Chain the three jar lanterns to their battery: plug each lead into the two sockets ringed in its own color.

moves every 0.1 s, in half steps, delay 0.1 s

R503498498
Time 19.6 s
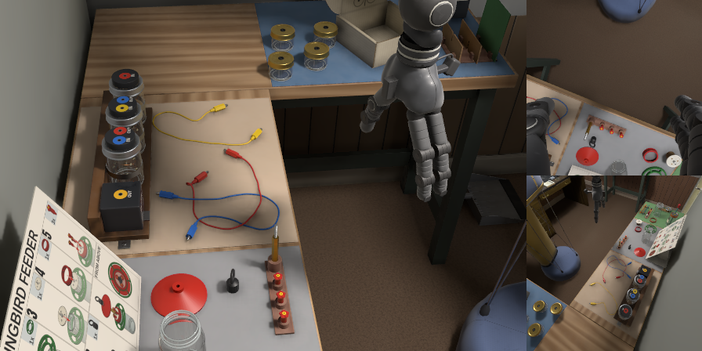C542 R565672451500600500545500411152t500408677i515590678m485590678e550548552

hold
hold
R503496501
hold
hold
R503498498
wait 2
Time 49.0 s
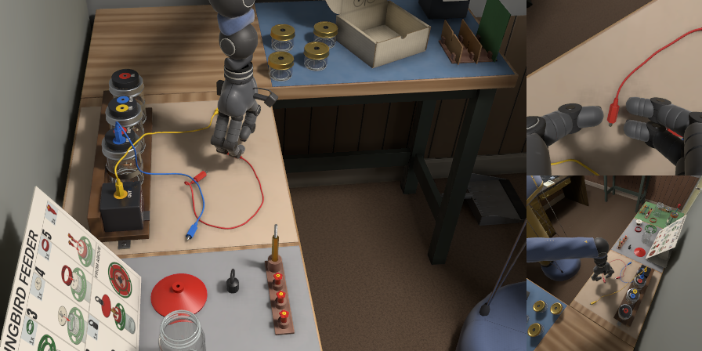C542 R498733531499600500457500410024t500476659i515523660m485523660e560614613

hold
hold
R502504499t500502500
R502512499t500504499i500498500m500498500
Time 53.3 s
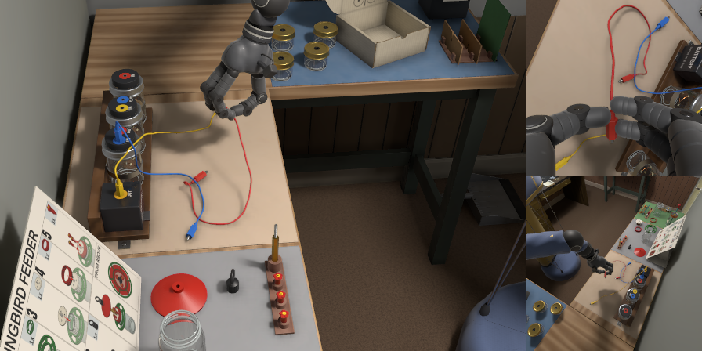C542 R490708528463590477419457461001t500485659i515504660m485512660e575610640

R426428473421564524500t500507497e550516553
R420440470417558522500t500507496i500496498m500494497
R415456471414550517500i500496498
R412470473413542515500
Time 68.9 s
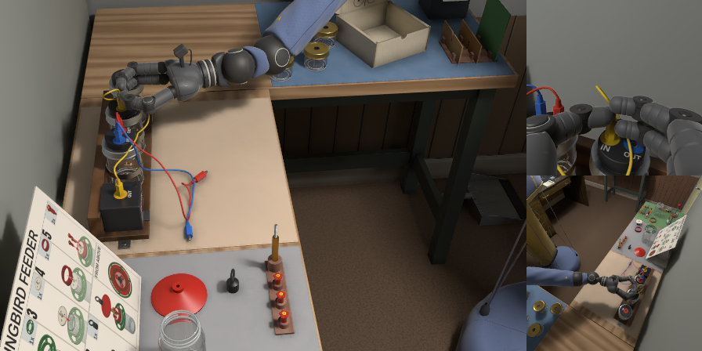C542 R435700530407504464464496593000t500487658i515504659m485512660e584647632

hold
R507496500t500504497i500498498m500496498
Rt500498499i500507500m500502499
R507496500t500491501i500516501m500509500
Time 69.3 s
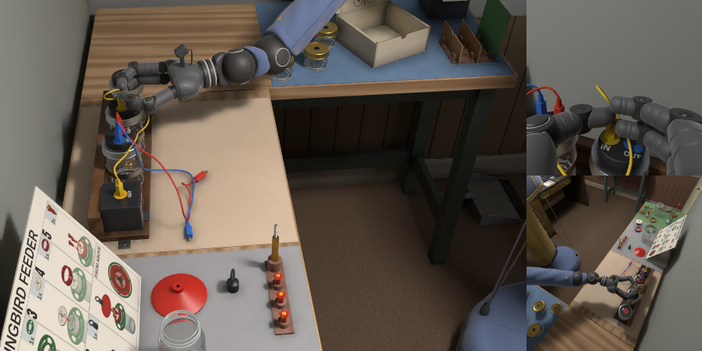C542 R436699530407504464464496593000t500487658i515504659m485512660e584646633

R510496501t500489502i500518501m500511500
R515494502t500489502
R522490505t500495499
R535484506500498500500t500499499
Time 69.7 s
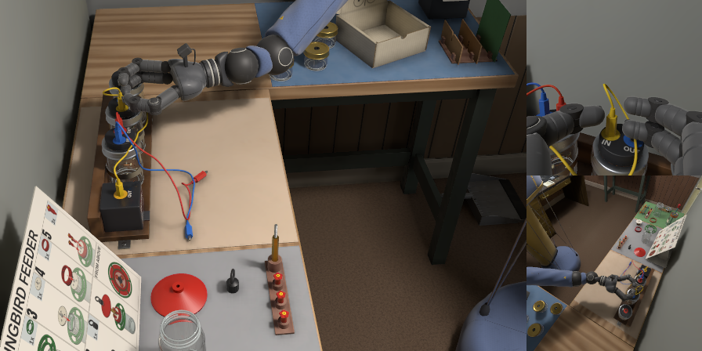C542 R438699530407505464464496593023t500476660i515521660m485522660e585646634

R548482508501496497500
R558478506504486488500
R566474503508472479500e522422572
R571472496514456470500e517392575
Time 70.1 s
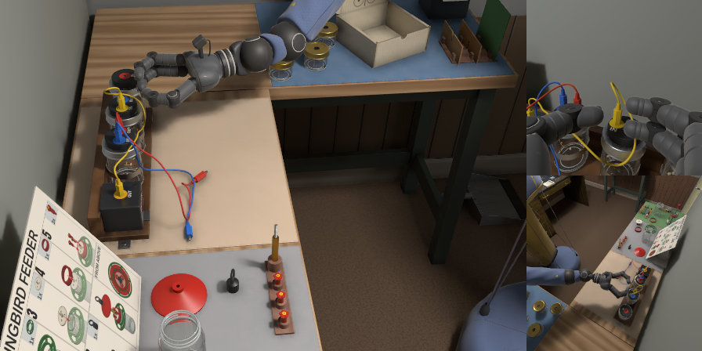C542 R448696532410511458458497591024t500476659i515522660m485523660e589641642

R571482488520442461500
R565494483528440458500
R558508480534444460500
R554516473538448462500
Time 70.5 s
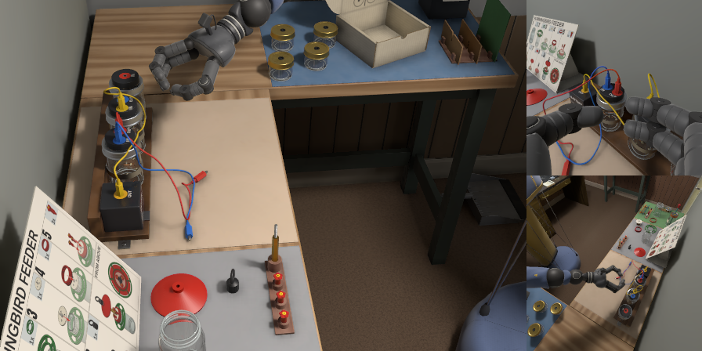C542 R462695528437539433427498568024t500476659i515523660m485523660e591620655

R548528472546456464500
R546538471554464466500
R543544470557474466500e414480405
R537546472558486468500
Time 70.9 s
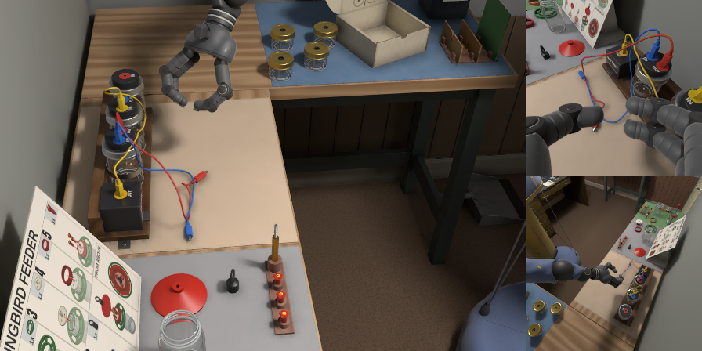C542 R473704523469572438410500545024t500476659i515523660m485523660e582614648

R529550475562496470500
R526556477563502472500
R519558478557508474500
R515562483553514476500
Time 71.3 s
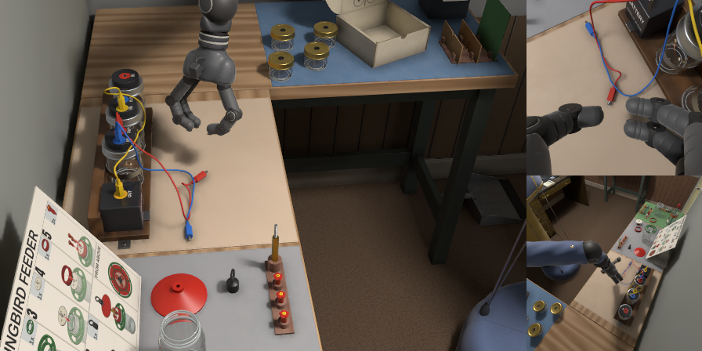C542 R479717519487595472410501543024t500476659i515523660m485523660e565612624

R513562487544514479500
R510558489533512484500e457514373
R507544496520508490500
R505528497510504496500
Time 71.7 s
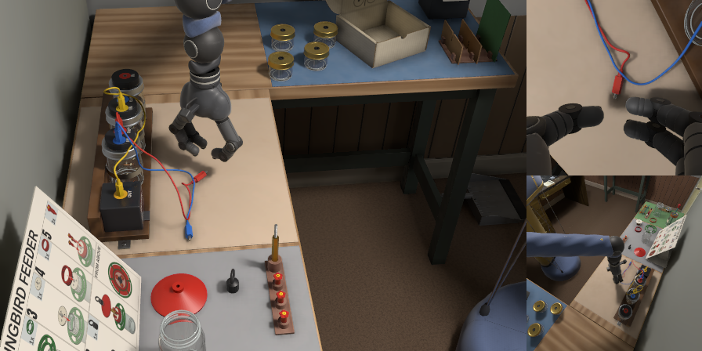C542 R481730518499600498414501551024t500476659i515523660m485523660e554614598

R504514500
R503504498
hold
hold
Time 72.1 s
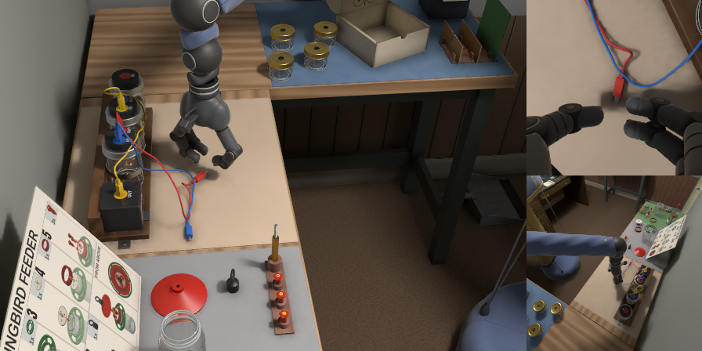C542 R481733517500600500414500552024t500476659i515523660m485523660e553616593

R500504500
R500514500
R499524498501498502500
R498528497
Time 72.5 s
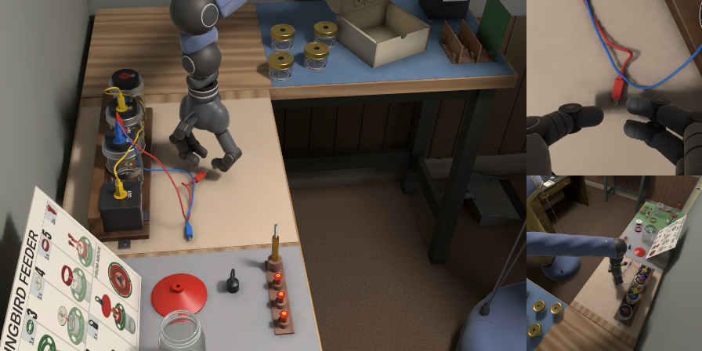C542 R481736517500600500414500552024t500476659i515523660m485523660e553617592

R497526495
R496518493
R493508485
R487502480
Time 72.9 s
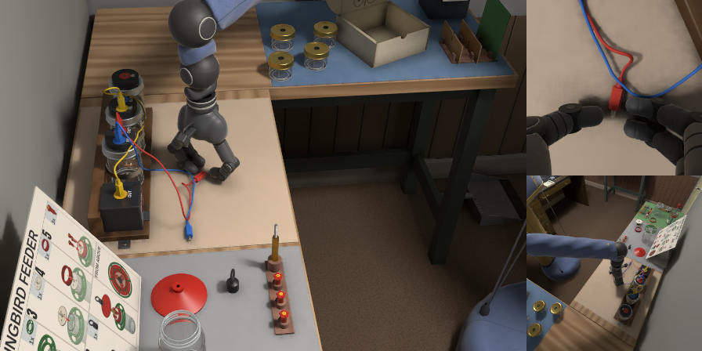C542 R479742516500600501414499551024t500476659i515523660m485523660e553620589

R485498476
R484496475
R488494477
R490496480
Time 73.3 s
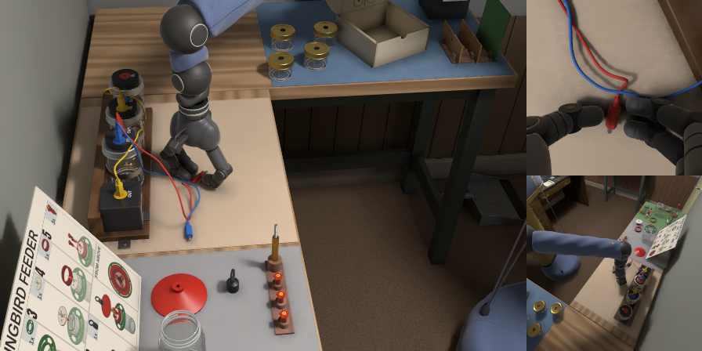C542 R475742512500600501414500551024t500476659i515523660m485523660e551621582

R492496484
R495496489
hold
hold
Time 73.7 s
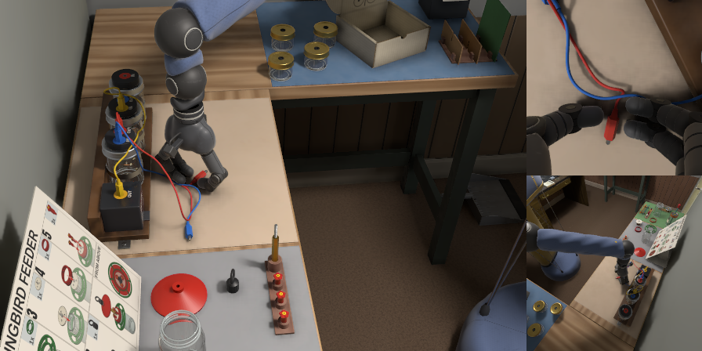C542 R473742509500600501414499551024t500476659i515523660m485523660e551621577

hold
hold
Rt500506500i500495500m500495500
hold
Ri500495500m500495500
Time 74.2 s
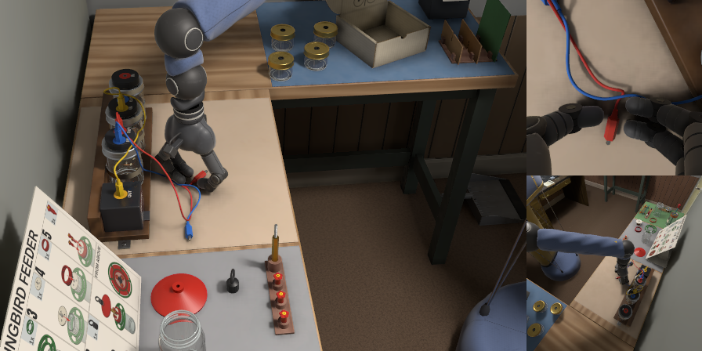C542 R473742509500600501414499551022t500477659i515522660m485522660e551621577

Rt500503500i500495500m500495500
Rt500503500i500495500m500495500
Ri500495500m500495500
Rt500504500i500495500m500501500
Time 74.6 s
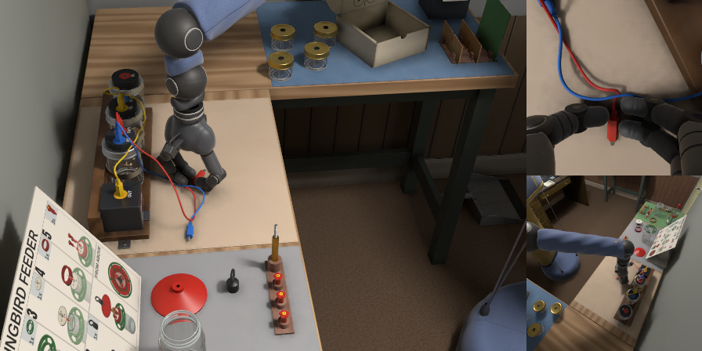C542 R473742509500600501414499551010t500483659i515516660m485516660e551621577

Rt500504500i500495500m500501500
Rt500499500i500495500
R503498501i500495500
Ri500494500
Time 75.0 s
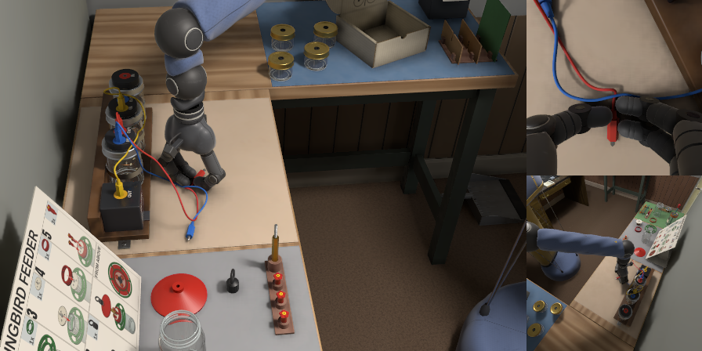C542 R473742509500600501414499551005t500486659i515510660m485516660e551621577

R502500499i500494500
Rt500502499i500499499m500499500
Rt500504498i500499498m500497499
R504500500t500506498i500499498m500496499
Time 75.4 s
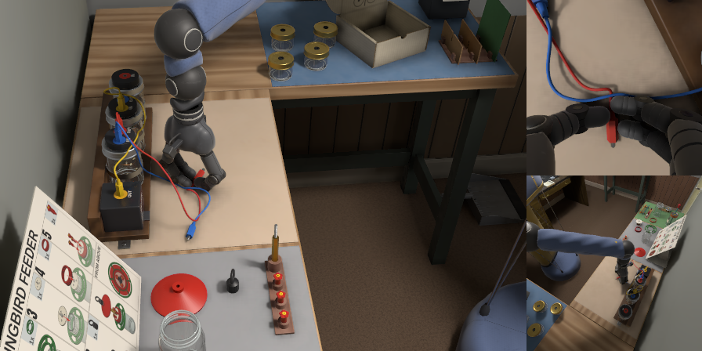C542 R473742509500600501414499551004t500483659i515505661m485515660e551621577

R504498500t500504499i500499499m500497499
Rt500503499
hold
hold
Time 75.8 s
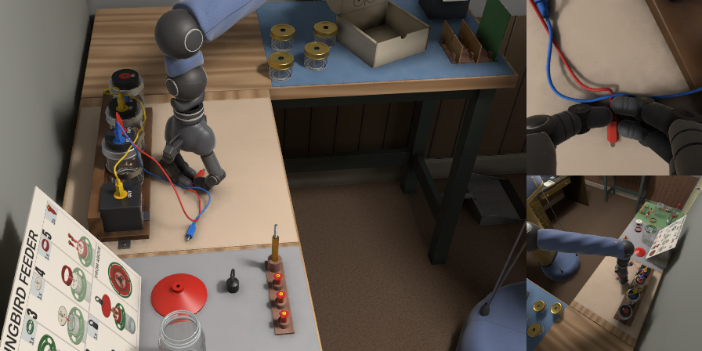C542 R473742509499600501414499551002t500486658i515505659m485515660e551621577

hold
R504492500
R508486502
R515476505i500498499
R524466508
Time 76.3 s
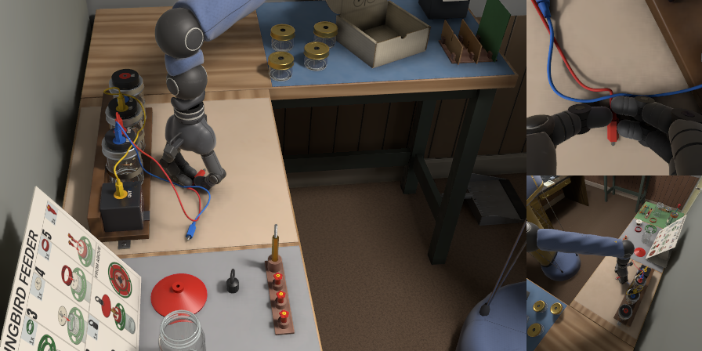C542 R474742509499600501414499551002t500486658i515505659m485515660e551621578

R535460514
R542458518m500497499
R543460520
R542464518499500498500t500504498m500496498
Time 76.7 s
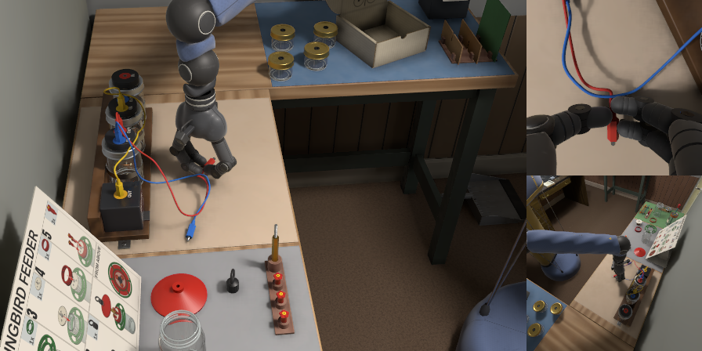C542 R480735512499600501414499551001t500486658i515505659m485515660e552618588

R534474512i500497499
R521482508t500505498m500495498
R511488502t500505497
Ri500497498
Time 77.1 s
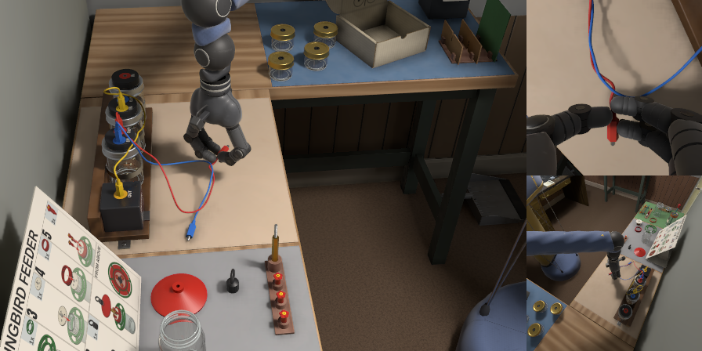C542 R487729515499600500414499551001t500486659i515505660m485514660e554616596

Ri500496498
Rt500506497m500495498
R504494500502500499500
R509488499506494498500
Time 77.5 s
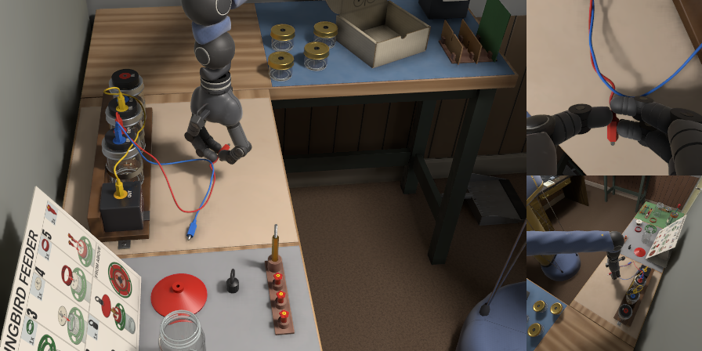C542 R487729515500600500414500551000t500486659i515504660m485514660e554616596

R514480500511490495500m500494498e486476466
R522470501519484493500i500496498e478458447
R523464499522480491500t500507496e473440432
R526462500527478490500m500494497e472420418
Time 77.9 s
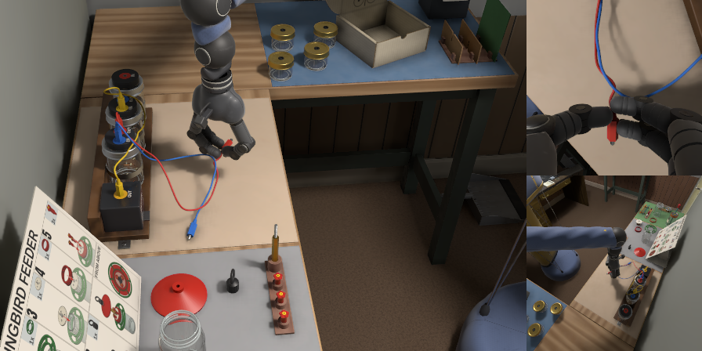C542 R489726515502600508411499545000t500487659i515504660m485514660e551611591

R528458503529478489500e474404410
R529456505529478489500e476398399
R523460507525480491500e484416408
R519466504521484492500e490442421
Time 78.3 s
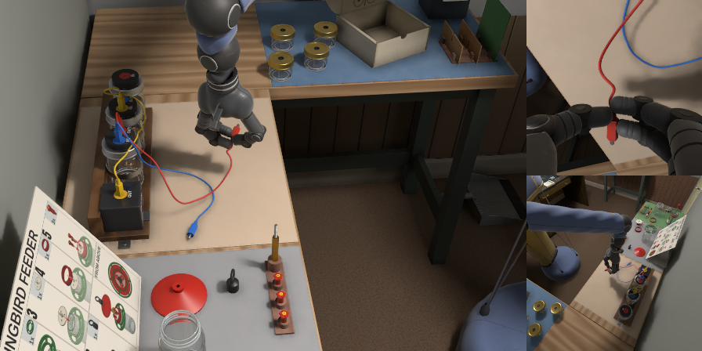C542 R495718517507596527404498529000t500487659i515504660m485514660e546591575

R514480503513490494500
hold
hold
hold
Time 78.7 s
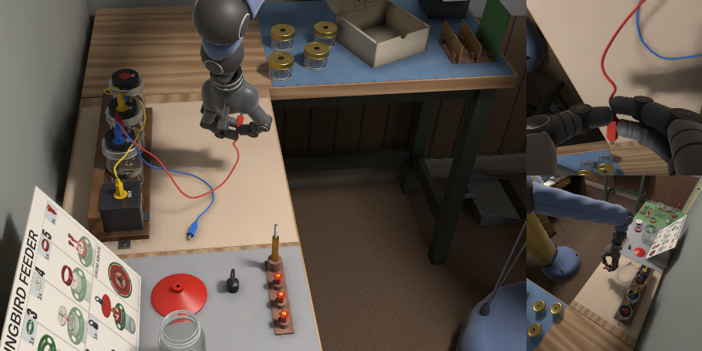C542 R497714518508593536402500522000t500487659i515504660m485514660e545583566

hold
hold
hold
R504496500
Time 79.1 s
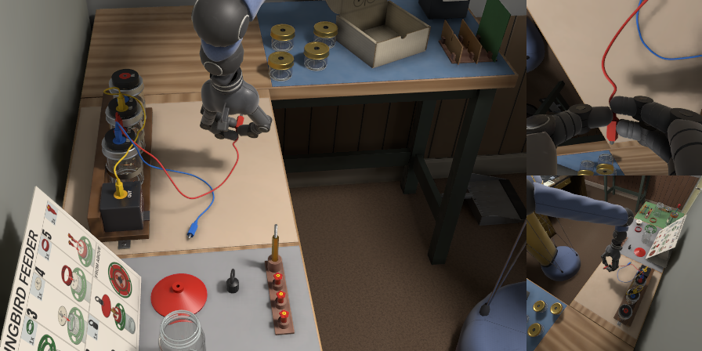C542 R497714518508593536402500522000t500487659i515504660m485514660e545583565

hold
hold
hold
hold
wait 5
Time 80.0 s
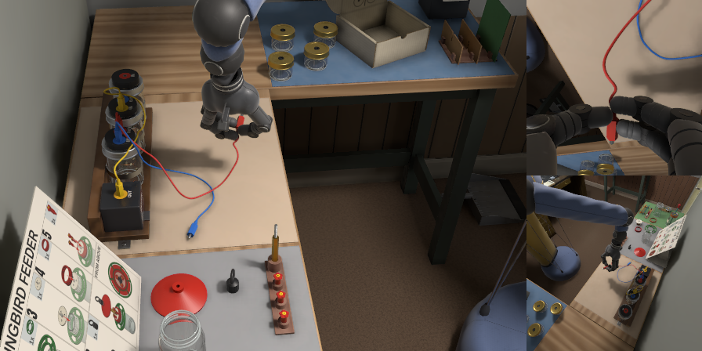C542 R497714518508593536402500522000t500487659i515504660m485514660e545583565

hold
hold
hold
hold
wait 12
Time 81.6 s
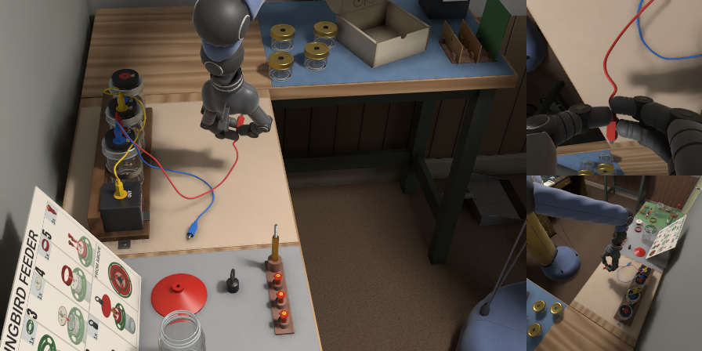C542 R497714518508593536402500522000t500487659i515504660m485514660e545583565

hold
hold
hold
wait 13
R503482501496500505500e502476506
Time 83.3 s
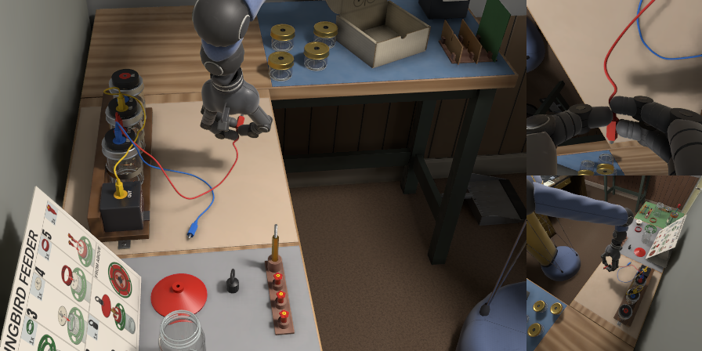C542 R497714518508593536402500522000t500487659i515504660m485514660e545583565

R499468506492500510500e504464533
R493450511485498517500e510462576
R487444517477498524500e517472610
R482442521472498527500e526496635
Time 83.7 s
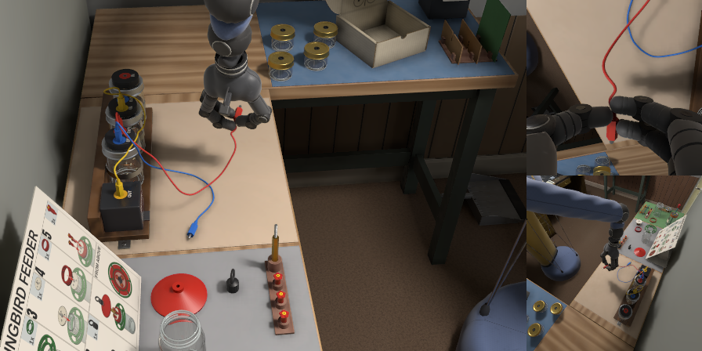C542 R495707519499596529403492521000t500487659i515504660m485514660e546576574

R477446524469500526500e535516646
R472450527468502528500e542518641
R469452529468502528500
R465454531463504528500
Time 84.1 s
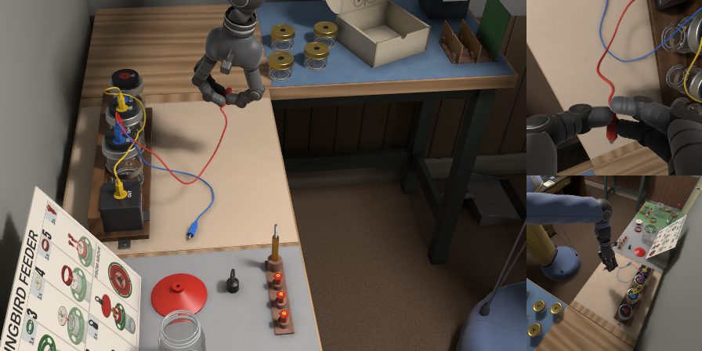C542 R489697524479598508406478525000t500487659i515504660m485514660e553575604

R460462537459506528500
R454466543455508531500
R447470548454512532500e585536631
R438474551448518533500e593544624
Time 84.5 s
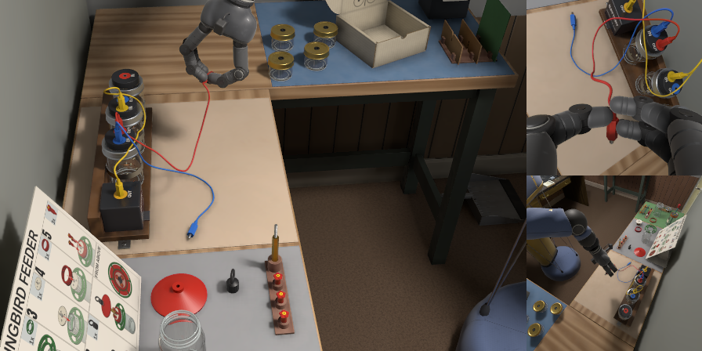C542 R479689531459590483413468538000t500487659i515504660m485514660e567580632

R431480556441520535500e592552612
R430486558441522535500e581548591
R433494554443524534500e560546561
R433498552443524534500e536542534
